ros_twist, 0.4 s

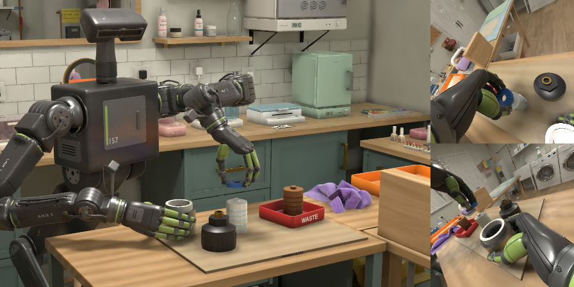R 457 -147 47, 16 92 -37, 99 -14 8, 75, tips 22 5 125, 22 97 127, 6 92 125, -12 91 121, -28 93 108. L 558 -43 144, 0 -1 -100, -94 -34 0, 42, tips 15 -17 124, 21 -74 125, 4 -75 126, -13 -68 122, -28 -70 110. Base. Camera 1670 -1364 600, -65 73 -21, 75 67 0

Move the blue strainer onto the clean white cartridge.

right_twist: {linear: {x: 0.000, y: 0.000, z: 0.000}, angular: {x: 0.00, y: 0.00, z: 0.00}}
right_gripper: {position: 0.060}
right_thumb: {thumb_x: 0.000, thumb_y: 0.000, thumb_z: 0.000}
right_index: {index_x: 0.000, index_y: 0.000, index_z: 0.000}
right_middle: {middle_x: 0.000, middle_y: 0.000, middle_z: 0.000}
right_ring: {ring_x: 0.000, ring_y: 0.000, ring_z: 0.000}
right_little: {little_x: 0.000, little_y: 0.000, little_z: 0.000}
left_twist: {linear: {x: 0.003, y: 0.000, z: -0.015}, angular: {x: 0.00, y: 0.00, z: 0.00}}
left_gripper: {position: 0.027}
left_thumb: {thumb_x: 0.000, thumb_y: 0.000, thumb_z: 0.000}
left_index: {index_x: 0.000, index_y: 0.000, index_z: 0.000}
left_middle: {middle_x: 0.000, middle_y: 0.000, middle_z: 0.000}
left_ring: {ring_x: 0.000, ring_y: 0.000, ring_z: 0.000}
left_little: {little_x: 0.000, little_y: 0.000, little_z: 0.000}
cmd_vel: {linear: {x: 0.000, y: 0.000}, angular: {z: 0.000}}
